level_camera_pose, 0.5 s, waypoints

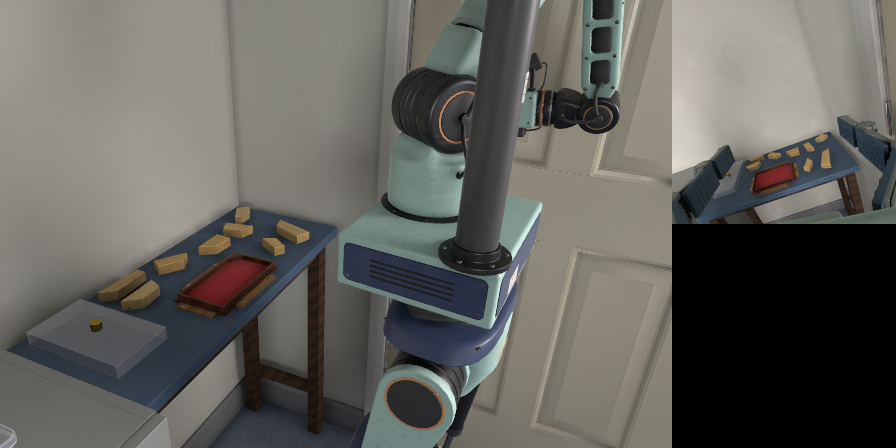R 202 216 1015, -90 10 43, 44 9 90, 138. Base. Camera 625, 1 42 91, 100 -2 0
R551554504410510543544509590138 B500500500

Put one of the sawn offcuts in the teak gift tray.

R516581526412543521525505597138
